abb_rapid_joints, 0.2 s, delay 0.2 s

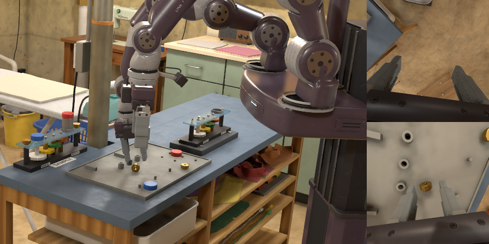R joints 8 72 0 96 -9 23 -75, 416 -249 58, -20 -4 -98, -95 24 18, 42. L joints 1 19 31 94 0 36 -1, 445 193 274, 0 0 -100, 0 100 0, 94. Torso joints 900. Base. Camera 551 1513 712, -15 -95 -29, -99 13 8
T_ROB_R: MoveAbsJ [7.5,72.5,-0.2,96.4,-9.3,22.5,-75.0], vmax, fine, tool0;
T_ROB_R: g_MoveTo 42.4;
T_ROB_L: MoveAbsJ [0.7,19.0,31.2,94.0,0.1,35.8,-0.8], vmax, fine, tool0;
T_ROB_L: g_MoveTo 94.0;
Set_torso [899.6];
Set_base [0.0,0.0,0.0];

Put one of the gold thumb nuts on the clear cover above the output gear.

T_ROB_R: MoveAbsJ [17.3,71.9,1.7,96.0,31.4,24.0,-122.8], vmax, fine, tool0;
T_ROB_L: MoveAbsJ [0.7,19.0,31.2,94.0,0.0,35.8,-0.7], vmax, fine, tool0;
Set_base [-0.1,0.2,0.0];
